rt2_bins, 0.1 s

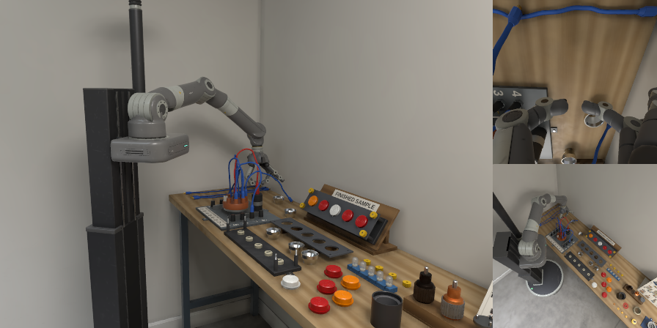R 360 627 75, 8 -5 -100, 77 64 3, 21, tips 0 -23 158, 30 124 157, 0 21 160, -30 125 157. Base. Camera 750 -1318 558, -23 96 -18, 97 23 1

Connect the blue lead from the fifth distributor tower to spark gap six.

0 133 129 135 129 126 152 219 128 128 128 128 128 128 128 128 128 128 128 128 128 128 128
